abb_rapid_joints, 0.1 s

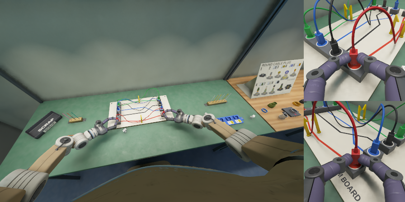R joints 20 22 -26 44 -39 25 90, 469 -178 836, 60 73 -33, 77 -64 2, 6, tips 0 -10 146, 0 13 146. L joints 20 21 -24 44 -40 24 91, 472 179 838, 61 -72 -33, -76 -65 1, 6, tips 0 11 145, 0 -12 146. Torso joints 624. Base. Camera 87 -13 1487, 62 -11 -78, -17 -99 0
T_ROB_R: MoveAbsJ [19.6,21.5,-25.7,44.5,-39.5,24.8,90.3], vmax, fine, tool0;
T_ROB_R: g_MoveTo 6.2;
T_ROB_R: Set_thumb [0.0,-10.1,145.6];
T_ROB_R: Set_index [0.0,12.7,146.1];
T_ROB_L: MoveAbsJ [19.6,21.3,-24.3,44.5,-40.2,23.9,91.0], vmax, fine, tool0;
T_ROB_L: g_MoveTo 6.2;
T_ROB_L: Set_thumb [0.0,10.8,145.3];
T_ROB_L: Set_index [0.0,-11.9,146.1];
Set_torso [623.7];
Set_base [0.0,0.0,0.0];

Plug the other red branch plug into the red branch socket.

T_ROB_R: MoveAbsJ [21.6,20.6,-27.7,40.0,-39.1,26.7,89.5], vmax, fine, tool0;
T_ROB_R: g_MoveTo 0.0;
T_ROB_R: Set_thumb [0.0,13.2,132.8];
T_ROB_R: Set_index [0.0,-24.1,123.2];
T_ROB_L: MoveAbsJ [21.8,20.4,-26.5,39.6,-39.7,26.0,90.2], vmax, fine, tool0;
T_ROB_L: g_MoveTo 0.0;
T_ROB_L: Set_thumb [0.0,-12.3,132.3];
T_ROB_L: Set_index [0.0,23.1,124.1];
Set_base [0.0,-0.2,0.0];
